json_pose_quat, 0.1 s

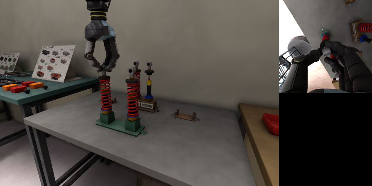R 651 126 268, 1 0 -100, 85 -53 1, 23, tips 0 -18 175, 30 7 174, 0 28 181, -30 7 174. Camera 141 -244 343, 89 35 -30, 37 -93 0
{"arm": {"position": [0.651, 0.126, 0.268], "rotation": [0.003, 0.874, 0.486, 0.002], "gripper": 0.023, "thumb": [0.000, -0.018, 0.175], "index": [0.030, 0.007, 0.174], "middle": [0.000, 0.028, 0.181], "ring": [-0.030, 0.007, 0.174]}}

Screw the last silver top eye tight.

{"arm": {"position": [0.651, 0.126, 0.267], "rotation": [0.000, 0.872, 0.490, -0.001], "gripper": 0.009, "thumb": [0.000, -0.015, 0.174], "index": [0.030, 0.008, 0.174], "middle": [0.000, 0.022, 0.180], "ring": [-0.030, 0.008, 0.174]}}
